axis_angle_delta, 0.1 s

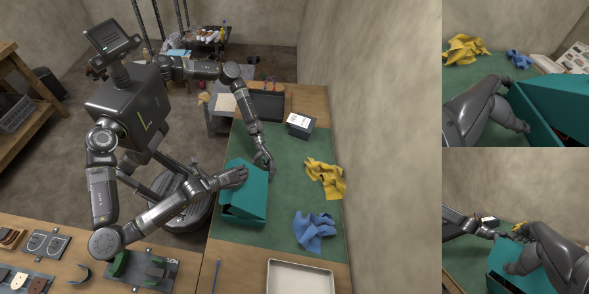R 460 -69 185, 6 68 -73, 87 33 37, 63, tips 16 7 124, 21 85 125, 4 86 126, -12 86 122, -27 88 109. L 556 25 54, -12 -84 -53, -99 14 0, 93, tips 15 7 124, 24 -100 125, 7 -101 125, -10 -40 66, -22 -39 60. Base. Camera 596 -494 981, -24 53 -81, 94 34 -5

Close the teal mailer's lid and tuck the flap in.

right position: 0.2 0.0 -2.1; rotation: 0.20 -0.98 0.00 7.3; gripper: 6.1; thumb: -0.4 0.2 0.0; index: 0.0 0.0 0.0; middle: 0.1 0.0 0.0; ring: 0.0 0.0 0.0; little: 0.0 -0.1 0.0
left position: 0.0 0.0 0.0; gripper: 9.3; thumb: 0.1 0.0 0.0; index: 0.0 0.0 0.0; middle: 0.0 -0.1 0.0; ring: 0.0 0.0 0.0; little: 0.0 0.0 -0.1
base: 0.0 0.0 0.0
